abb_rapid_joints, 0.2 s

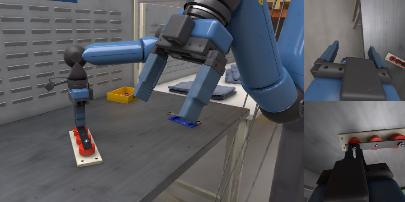R joints -12 42 45 0 -87 171, 650 -94 63, 0 0 -100, -36 93 0, 12. L joints 28 8 137 0 -115 5, 444 407 284, 45 24 -86, 53 -85 4, 94. Torso joints 785. Base. Camera 503 766 391, -11 -95 -28, -99 11 2
T_ROB_R: MoveAbsJ [-12.1,41.8,44.6,0.0,-86.6,170.7], vmax, fine, tool0;
T_ROB_R: g_MoveTo 12.2;
T_ROB_L: MoveAbsJ [27.7,8.2,137.4,-0.3,-115.2,4.8], vmax, fine, tool0;
T_ROB_L: g_MoveTo 94.0;
Set_torso [785.0];
Set_base [0.0,0.0,0.0];

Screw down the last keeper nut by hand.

T_ROB_R: MoveAbsJ [-12.1,41.9,44.4,0.0,-86.5,170.7], vmax, fine, tool0;
T_ROB_R: g_MoveTo 22.2;
